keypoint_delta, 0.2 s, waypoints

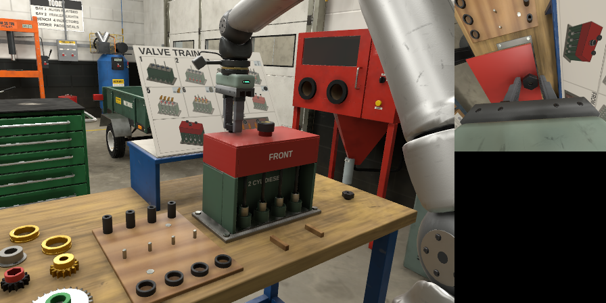R 18 149 799, 0 100 0, -44 0 90, 40. Base. Camera 366, 1 26 97, 100 -4 0

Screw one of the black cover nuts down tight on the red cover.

R500500500482501536517501465 B500500500
